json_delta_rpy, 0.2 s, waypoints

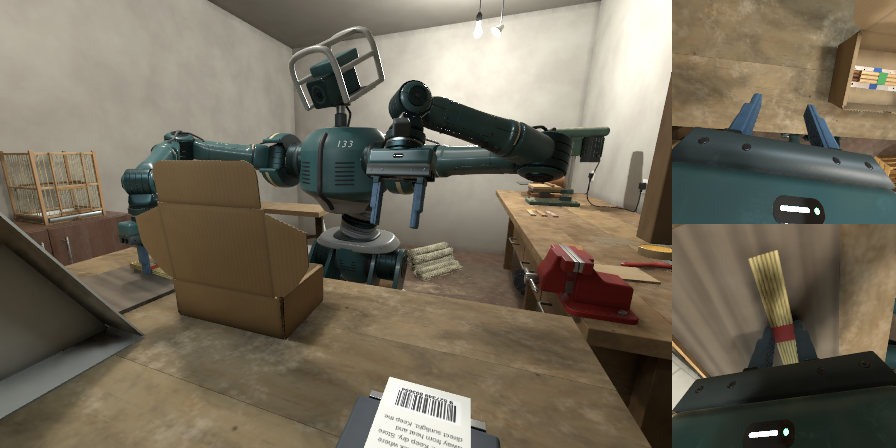R 490 -282 27, -1 -1 -100, -100 1 1, 27. L 396 298 183, 31 0 -95, -1 -100 -1, 59. Base. Camera 907 464 298, -85 -47 -23, -48 88 -1

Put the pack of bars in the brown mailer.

{"right": {"position": {"x": 0.3, "y": 0.3, "z": 37.7}, "rotation": {"roll": 0.0, "pitch": -0.1, "yaw": 0.0}, "grip": 0.19}, "left": {"position": {"x": -0.2, "y": 0.1, "z": 0.1}}}
